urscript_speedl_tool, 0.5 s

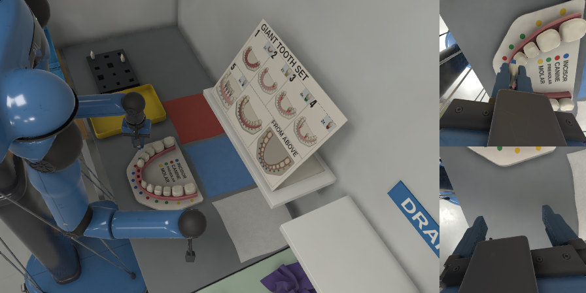R -2 1114 466, -12 93 34, 94 0 33, 94. L -182 1124 791, 0 100 1, 100 0 0, 15. Base. Camera 1252, 9 81 58, 99 -10 0

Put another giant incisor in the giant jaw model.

speedl(in_tool([0.000, 0.000, 0.000, 0.00, 0.00, 0.00]), a=5) # right
rq_move(0) # right
speedl(in_tool([-0.118, 0.001, 0.023, 0.00, 0.00, 0.09]), a=5) # left
rq_move(255) # left
set_base([0.000, 0.000, 0.000])
